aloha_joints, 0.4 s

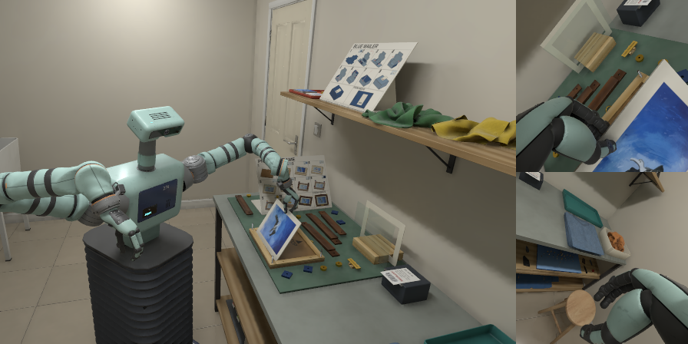R joints 65 119 -31 123 128 -80 57, 408 -357 1153, 0 0 -100, 100 3 0, 33, tips 13 17 105, 20 62 105, 6 62 105. L joints 98 96 -86 113 112 -96 115, 471 383 1006, -18 -20 -96, -67 -70 27, 0, tips 13 -33 104, 20 -45 105, 5 -44 105. Torso joints 217. Base. Camera 1057 -816 1635, -50 80 -33, 84 54 5
[1.710, 1.668, -1.506, 1.967, 1.960, -1.676, 2.013, 0.00, 0.013, -0.033, 0.104, 0.020, -0.045, 0.105, 0.005, -0.044, 0.105, 1.131, 2.083, -0.535, 2.145, 2.232, -1.388, 0.995, 0.41, 0.013, 0.017, 0.105, 0.020, 0.062, 0.105, 0.006, 0.062, 0.105, 0.217, 0.000, 0.000, 0.000]

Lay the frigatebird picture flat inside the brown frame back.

[1.581, 1.548, -1.519, 1.581, 2.136, -1.573, 1.673, 0.00, 0.013, -0.043, 0.100, 0.019, -0.041, 0.104, 0.005, -0.039, 0.103, 1.131, 2.084, -0.535, 2.146, 2.234, -1.388, 0.994, 0.40, 0.013, 0.017, 0.104, 0.020, 0.062, 0.105, 0.006, 0.061, 0.105, 0.217, 0.000, 0.000, 0.000]
